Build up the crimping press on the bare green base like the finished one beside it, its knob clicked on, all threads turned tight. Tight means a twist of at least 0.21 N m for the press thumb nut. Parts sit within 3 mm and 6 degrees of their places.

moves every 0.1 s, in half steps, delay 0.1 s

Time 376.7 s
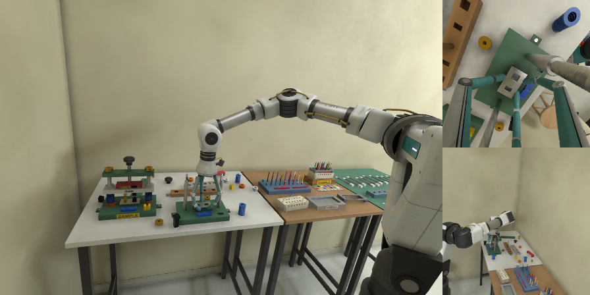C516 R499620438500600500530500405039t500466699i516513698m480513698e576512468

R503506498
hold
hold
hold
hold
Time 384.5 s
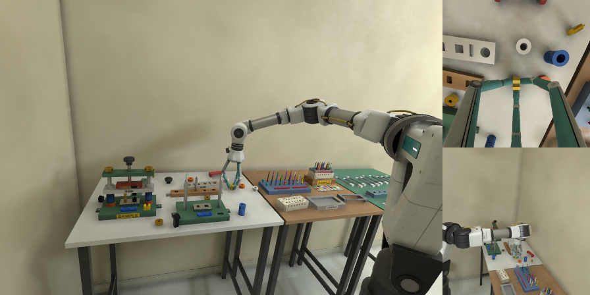C516 R531625499500600501600500501015t500486699i512507699m488507699e615519495

hold
R500476493
R498452484500496500500
R492428461500486500500
R488416432500474500500
R481406405500460500500
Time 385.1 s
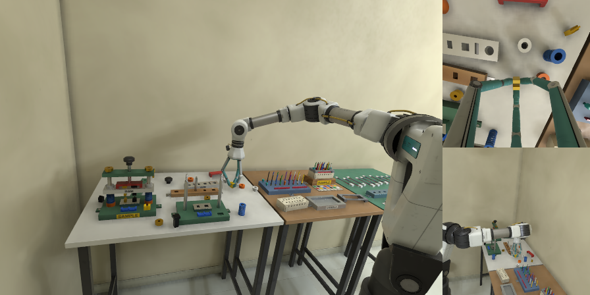C516 R531618496500600500600500505015t500486699i512507699m488507699e615515495

R477400386499450498500e479448485
R476394377500440497500
R476392374502434499500
R475392373502428499500
R475390373500426500500
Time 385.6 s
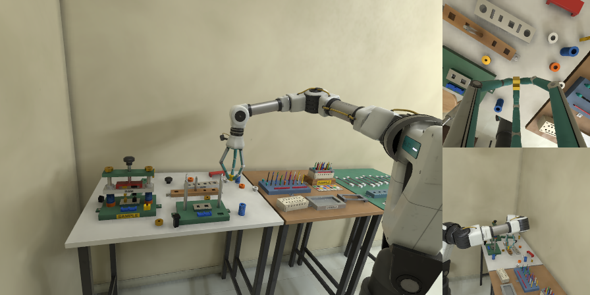C516 R526599474500600501591500541015t500486699i512507699m488507699e610504491

R476390374500426500500
R475392373500426500500e456450463
R475392373500426500500
R476404374502428499500
R478462388502434499500
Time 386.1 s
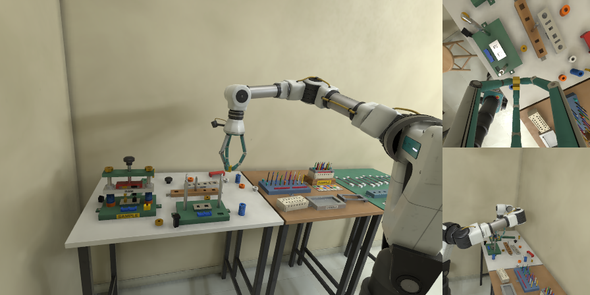C516 R520577449499600501559500581015t500486699i512507699m488507699e601494483

R483532408500440500500
R490600438500450500500
R495636466500460500500e468568501
R499652486500474500500e476570505
R503654493
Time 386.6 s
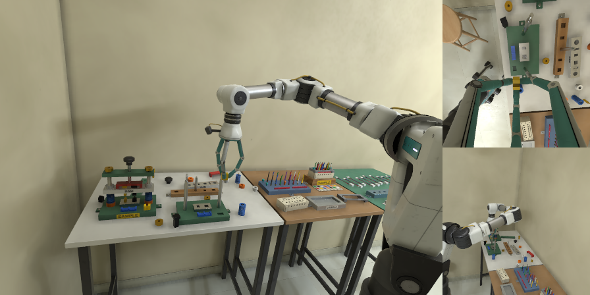C516 R517589435499600502526498597015t500486699i512507699m488507699e592501480

R502640496i487490494
R502624496
R500594497
R502568496
R502542499
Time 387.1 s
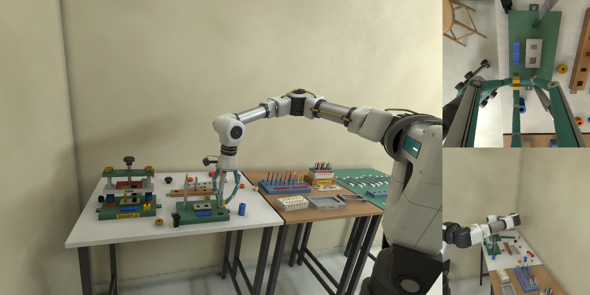C516 R517614435499600501522499597015t500486699i512507699m488507699e588513480

R500524497
R500510497
R500504497
hold
hold
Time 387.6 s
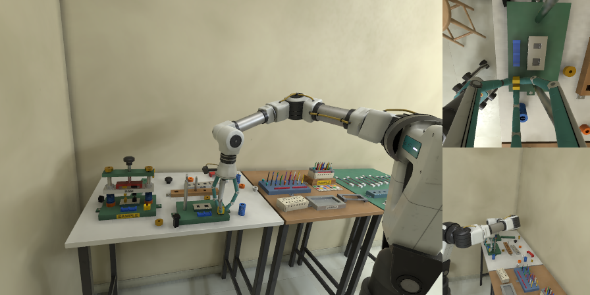C516 R517619435499600502522499597015t500486699i512507699m488507699e588515480

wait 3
R500500497
hold
R500502497
R500504497m511492496
R502504499
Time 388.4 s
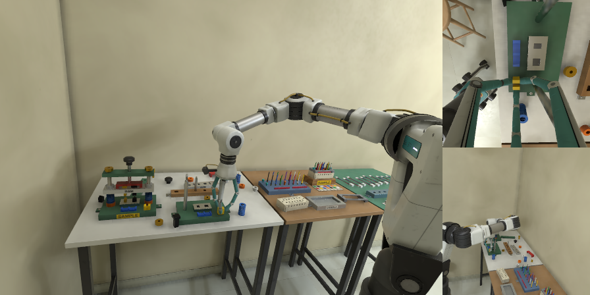C516 R517619435499600501523499597015t500486699i512507699m488507699e588515480

R502506499
R502506499
R500506497
R500506497
hold
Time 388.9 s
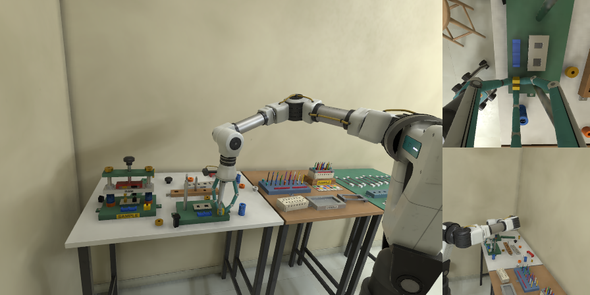C516 R517621435499600501522499597015t500486699i512507699m488506699e587516479

hold
hold
hold
Rt500505499i494495498m506496498
Rt500499500i500500501m500500501
Ri501501500m499501500
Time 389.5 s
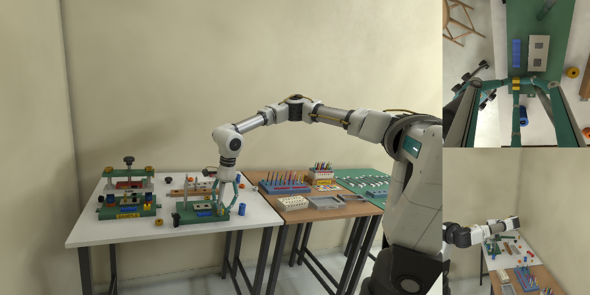C516 R517621435499600501522499597016t500485699i513507700m488507699e587516479

Rt500499500i501501500m498501500
Rt500498499i501501499
Rt500497500i502501500m498501500
Rt500496500i503501500m496502500
Rt500498500m496502500
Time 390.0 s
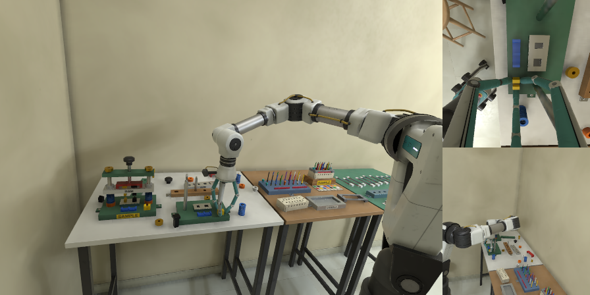C516 R517621435499600502522499597023t500481699i515509699m485508699e587516479

hold
Rm499500500
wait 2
R500472497m501500500
R500444497
R500408497m500501500e514452505
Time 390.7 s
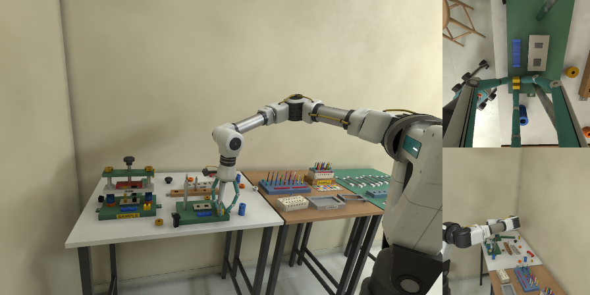C516 R517618435499600502522499597026t500480699i517509700m483509699e588515480

R502382496t500501501i499500500m501500500
R502356499500502500500t500502500i495497499m504498499
R503340500500506500500t500501500i499500500m501500500
R506336518500516500500
R512348541500526500500m498501501e548430512
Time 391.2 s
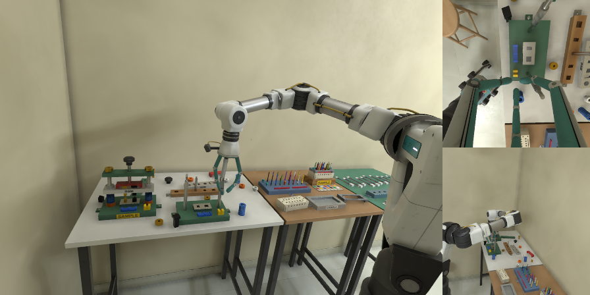C516 R517592436498600502525499597022t500482699i515508699m485509699e593501481

R522404582500536500500
R531466618500542500500
R537518644500548500500i501500500
R538542655500550500500
R539552657501554502500
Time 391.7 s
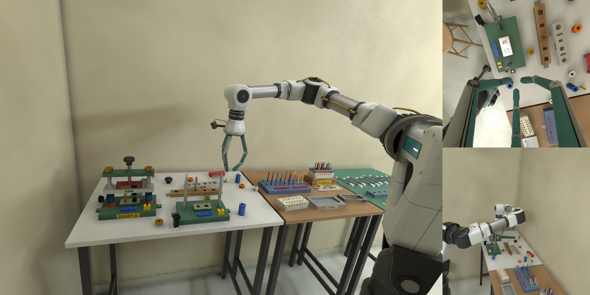C516 R523583458498600501552500586024t500482699i516509700m484509700e607499488

R539556657501556502500e572534539
R541556656502558503500
R539556657502558503500
R539556657501558502500
R539556657501558502500
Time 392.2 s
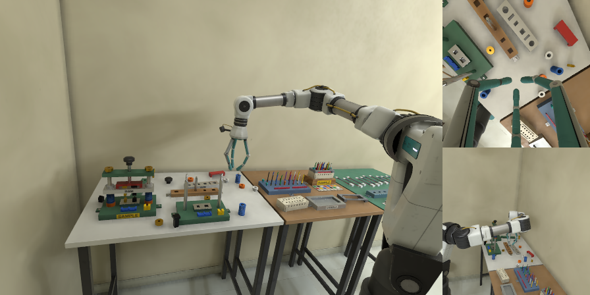C516 R530595490498600502581501559024t500482699i516509700m484509700e620506495

R539556657503556500500e531538515
R541556656504554502500e523536511
R541554656504550502500e513536508
R538554652504546502500e499542506
R535550640503538500500e490540500
